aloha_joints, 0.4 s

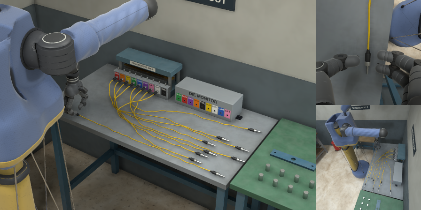R joints 92 12 -124 120 -59 -14 24, 509 19 30, 0 -1 -100, -98 19 0, 32, tips 0 -28 159, 15 26 160, -15 26 160. Torso joints 848. Base. Camera -1207 -1221 1414, 76 35 -55, 41 -91 0
[1.602, 0.214, -2.170, 2.088, -1.035, -0.250, 0.418, 0.21, 0.000, -0.028, 0.159, 0.015, 0.026, 0.160, -0.015, 0.026, 0.160, 0.848, 0.000, 0.000, 0.000]

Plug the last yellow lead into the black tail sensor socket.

[1.593, 0.212, -2.172, 2.080, -1.033, -0.254, 0.411, 0.21, 0.000, -0.028, 0.159, 0.015, 0.026, 0.160, -0.015, 0.026, 0.161, 0.847, 0.000, 0.000, 0.001]
